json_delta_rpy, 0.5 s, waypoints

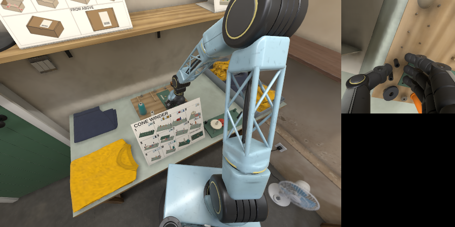R 610 232 853, 8 11 -99, 58 80 14, 25, tips 0 -25 176, 30 23 178, 0 23 179, -30 23 178. Base. Camera 13 210 1595, 59 5 -81, 9 -100 0

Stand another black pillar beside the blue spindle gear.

{"arm": {"position": {"x": 0.2, "y": -0.4, "z": -24.2}, "thumb": {"thumb_x": 0.0, "thumb_y": 0.4, "thumb_z": -0.1}, "index": {"index_x": 0.0, "index_y": -0.7, "index_z": 0.3}, "middle": {"middle_x": 0.0, "middle_y": -0.4, "middle_z": 0.0}, "ring": {"ring_x": 0.0, "ring_y": -0.3, "ring_z": 0.2}}}
